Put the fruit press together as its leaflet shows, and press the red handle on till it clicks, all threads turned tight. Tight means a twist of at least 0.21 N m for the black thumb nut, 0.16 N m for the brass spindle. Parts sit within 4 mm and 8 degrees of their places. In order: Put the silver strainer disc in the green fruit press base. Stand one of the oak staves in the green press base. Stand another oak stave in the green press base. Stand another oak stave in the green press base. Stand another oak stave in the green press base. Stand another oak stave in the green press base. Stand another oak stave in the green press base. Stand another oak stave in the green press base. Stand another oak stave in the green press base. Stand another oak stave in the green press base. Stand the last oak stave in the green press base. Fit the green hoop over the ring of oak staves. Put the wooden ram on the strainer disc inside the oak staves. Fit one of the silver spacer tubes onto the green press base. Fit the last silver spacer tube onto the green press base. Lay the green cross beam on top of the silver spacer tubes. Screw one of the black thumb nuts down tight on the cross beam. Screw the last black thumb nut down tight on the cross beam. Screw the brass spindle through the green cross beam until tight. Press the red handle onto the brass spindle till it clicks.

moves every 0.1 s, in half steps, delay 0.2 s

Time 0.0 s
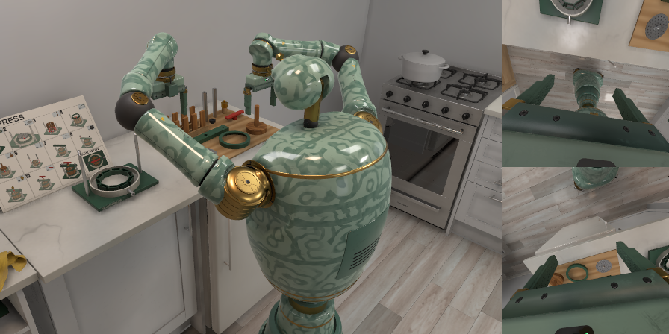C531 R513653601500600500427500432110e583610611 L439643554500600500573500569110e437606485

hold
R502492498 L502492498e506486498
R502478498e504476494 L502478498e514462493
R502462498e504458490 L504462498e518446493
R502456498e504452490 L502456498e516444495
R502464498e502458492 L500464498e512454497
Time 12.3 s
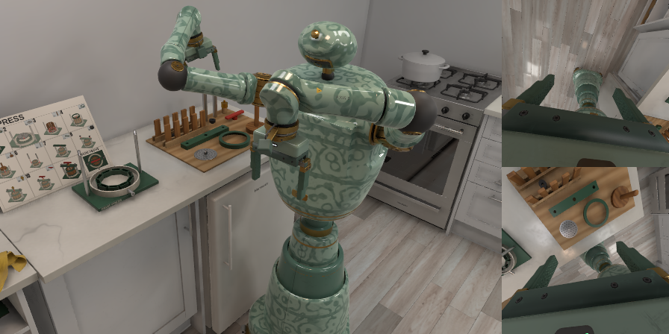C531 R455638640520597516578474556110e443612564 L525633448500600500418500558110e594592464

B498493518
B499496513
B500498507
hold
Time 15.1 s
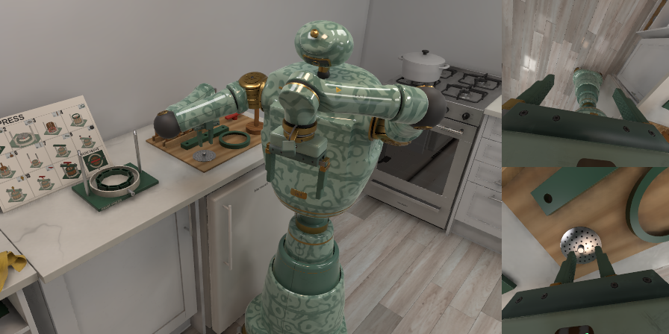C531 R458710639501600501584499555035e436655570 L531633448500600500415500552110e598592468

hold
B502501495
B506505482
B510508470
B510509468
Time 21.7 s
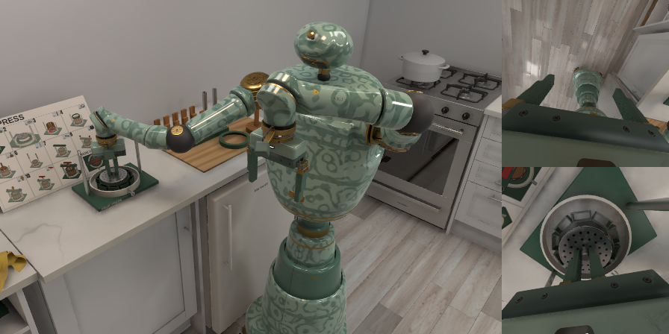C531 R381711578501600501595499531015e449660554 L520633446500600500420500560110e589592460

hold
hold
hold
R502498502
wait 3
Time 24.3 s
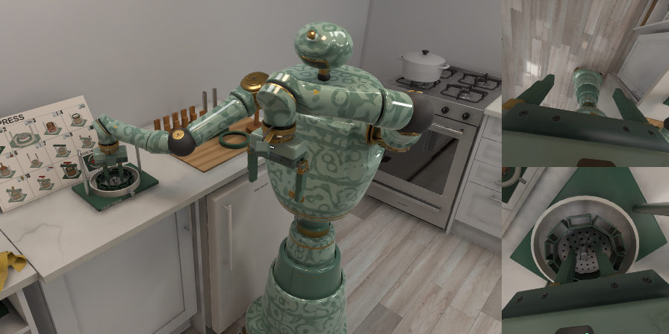C531 R381716579501600501595499531036e449662555 L520633446500600500420500560110e589592460

R504412546500510500500
R505430572500514500500
R508456594500518498500
R513478604500522498500
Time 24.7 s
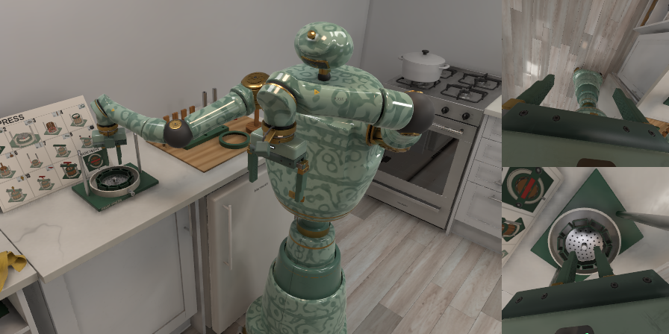C531 R382697589500600501597500524032e445651555 L520633446500600500420500560110e589592460

R517486607500522500500
R523488607500522500500
R529488605500522500500
R533488603502522500500
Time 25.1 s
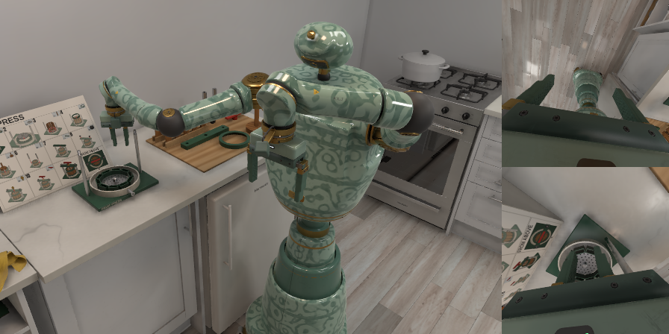C531 R385693609500600501599499510032e439648565 L520633446500600500420500560110e589592460

R537490603502522500500
R538490600500522500500
R542488598500522500500
R548488598500522500500
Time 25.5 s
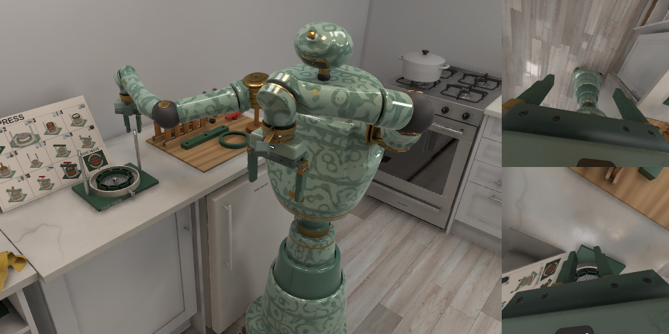C531 R393690635500600500600500491032e435646576 L520633446500600500420500560110e589592460

R554490594500522500500
R558490592502522500500
R562488587502522500500
R566488585500524500500
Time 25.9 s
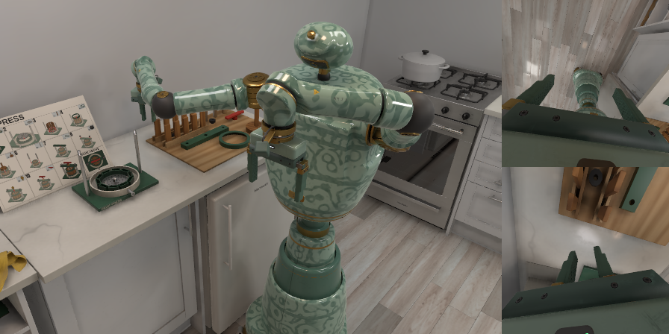C531 R403688653500600500597500476032e432643589 L520633446500600500420500560110e589592460

R570488583500524500500
R572488581502522498500
R575490577502522498500
R579490573500524500500
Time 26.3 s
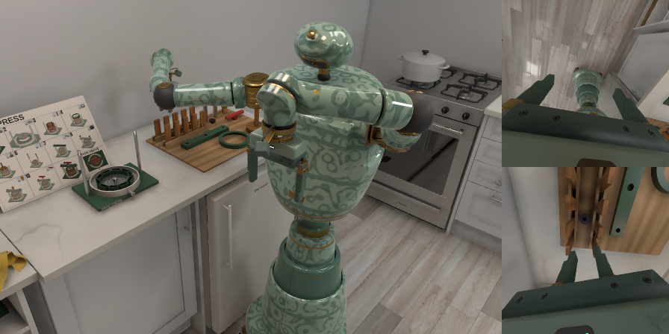C531 R418686672500600500591500459032e432640603 L520633446500600500420500560110e589592460

R583488568500524500500
R587492564500522500500
R583514556500520500500
R570534547502518500500
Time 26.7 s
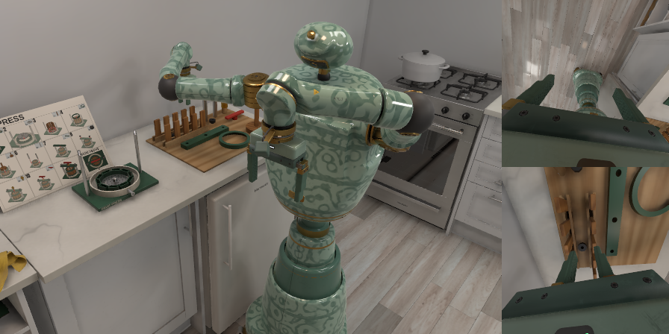C531 R436684687501600500583499444032e434638617 L520633446500600500420500560110e589592460

R543542528502512498500e509514524
R519542511502506498500e504516510
R504526502
hold
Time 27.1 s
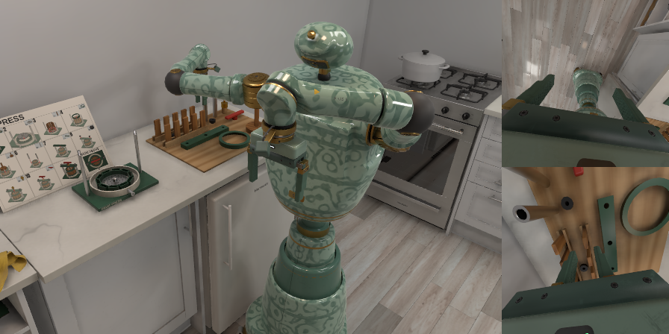C531 R449692696501600500576499434032e437640624 L520633446500600500420500560110e589592460

R500500500
hold
R500502500
R498516500
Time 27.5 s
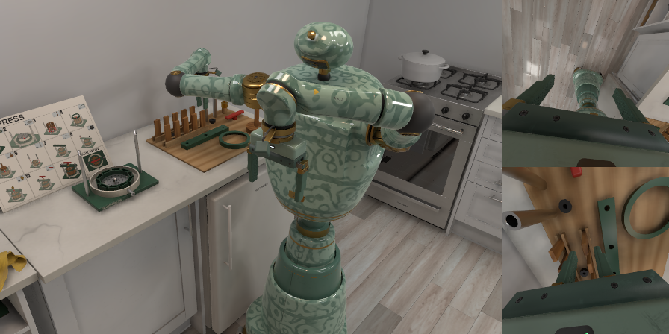C531 R449693696501600501575500434032e437640624 L520633446500600500420500560110e589592460

R498532500
R498540500
R500538500
R500522500500500502500
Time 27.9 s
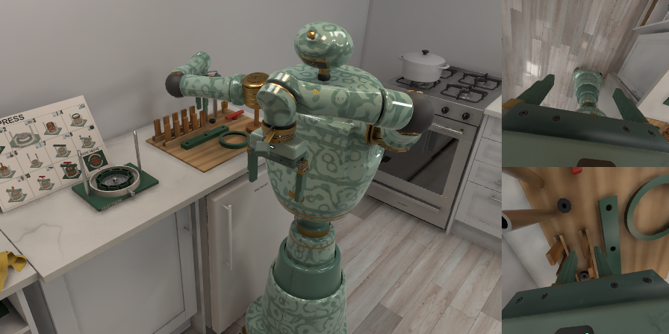C531 R449699696501600500575499434032e437641624 L520633446500600500420500560110e589592460

hold
hold
R502500500500500500468
hold
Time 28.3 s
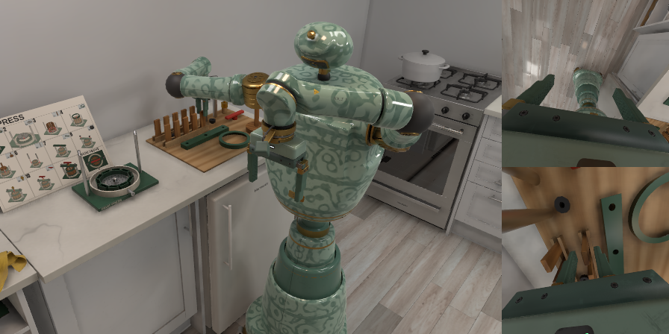C531 R449702696500600500575500434032e437641624 L520633446500600500420500560110e589592460

hold
R500498500
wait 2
R500480500
R500456500
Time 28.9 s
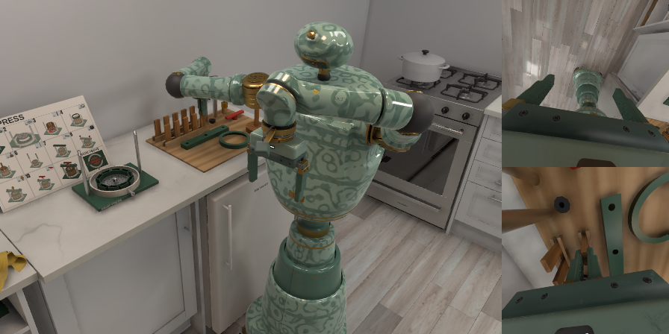C531 R449702696500600500575500434009e437641624 L520633446500600500420500560110e589592460

R500428500
R500406498
R497398486
R495400470
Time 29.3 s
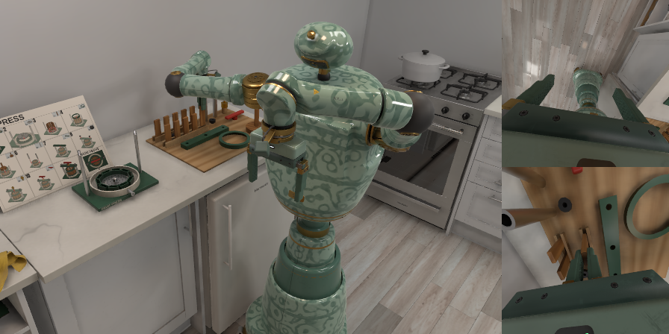C531 R449687696501600501576500434009e436639624 L520633446500600500420500560110e589592460

R488414446
R483432425
R478452409
R476470401
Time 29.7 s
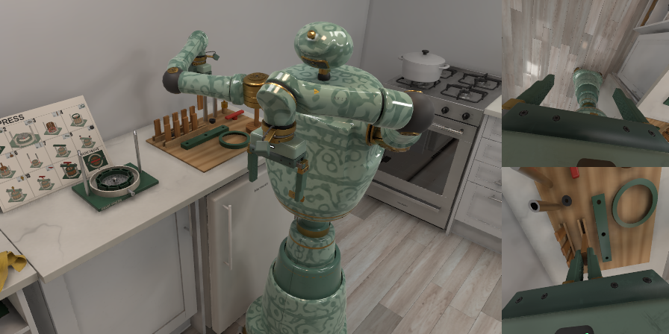C531 R446668684500600501575501434009e434634615 L520633446500600500420500560110e589592460

R475484397
R475492395e498506400
R471496393e504512398
R469500395e511510395
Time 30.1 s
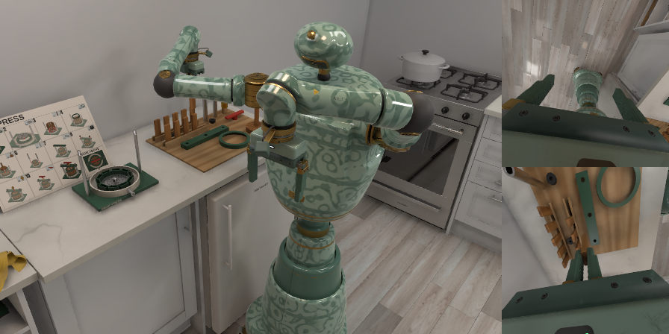C531 R440664662500600501575501434009e431633594 L520633446500600500420500560110e589592460

R467502395e520500397
R465504395e529496395
R465506397e534508404
R462508400e540504408
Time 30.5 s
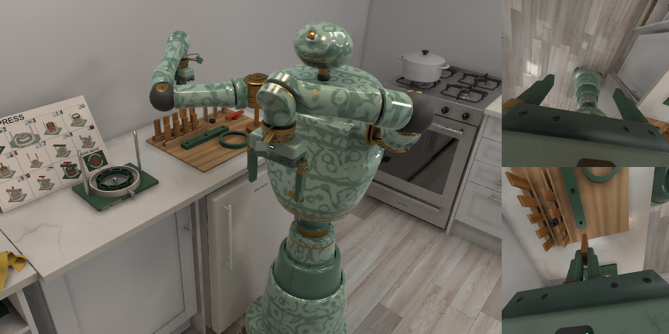C531 R432664639500600501575501434009e435635571 L520633446500600500420500560110e589592460

R458512402e542508418
R454514402498502500500e545510426
R452518404e543516436
R450520406e542516446
